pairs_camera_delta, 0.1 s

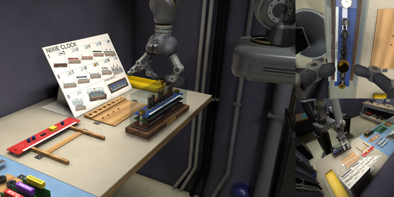R 50 -72 1191, -3 93 36, -85 -22 48, 33, tips 0 -30 158, 30 122 159, 0 27 160, -30 122 159. Base. Camera 541, 3 -93 -36

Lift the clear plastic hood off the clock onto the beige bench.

position x=+2 y=+10 z=+3 rotation rx=+0.0 ry=-0.1 rz=+0.1 grip=+1 thumb thumb_x=+0 thumb_y=+0 thumb_z=+0 index index_x=+0 index_y=+3 index_z=-3 middle middle_x=+0 middle_y=+0 middle_z=+0 ring ring_x=+0 ring_y=+3 ring_z=-3 | base forward=+0 left=+0 turn_left=+0.0
